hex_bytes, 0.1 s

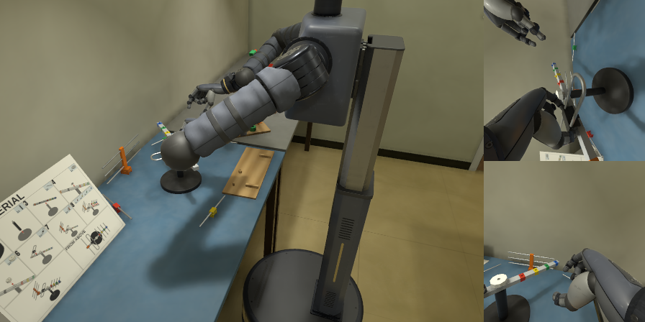R -174 555 1207, -49 82 -29, -82 -33 46, 29, tips 15 17 124, 15 77 125, 6 44 75, -10 40 66, -22 39 60. L -194 606 1004, -62 70 -35, 50 1 -86, 27, tips 16 -18 125, 15 -77 125, 6 -44 63, -10 -42 56, -22 -41 51. Camera 792, 0 55 84, 100 0 0

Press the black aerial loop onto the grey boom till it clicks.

800800800800800800B2B8008008008008008008008008008008008008008008007D67FA7D5800800800B008048158028017EE801800800800800800800800800800
